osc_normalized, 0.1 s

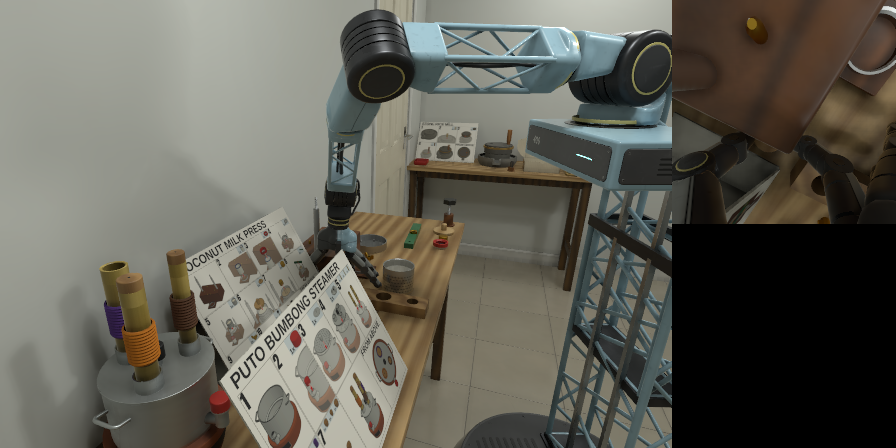R 641 -204 32, 8 -3 -100, -99 -9 -8, 34, tips 0 -51 176, 30 126 156, 0 7 175, -30 126 156. Base. Camera 581 897 605, 4 -94 -34, -100 -4 -1

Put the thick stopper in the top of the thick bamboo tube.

[0.000, 0.000, 0.000, 0.000, 0.000, 0.000, 0.75, 0.000, 0.000, 0.000, 0.000, 0.000, 0.000, 0.000, 0.000, 0.000, 0.000, 0.000, 0.000, 0.000, 0.000, 0.000]
